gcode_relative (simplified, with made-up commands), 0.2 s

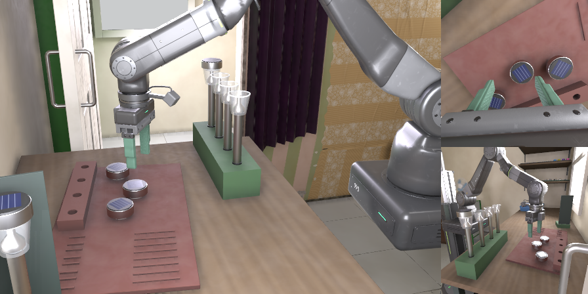R 669 -143 102, 0 0 -100, 36 93 0, 70. Camera 628 818 527, -14 -91 -39, -99 14 1

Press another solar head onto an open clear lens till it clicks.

G91 G1 X7.5 Y8.7 Z-26.1
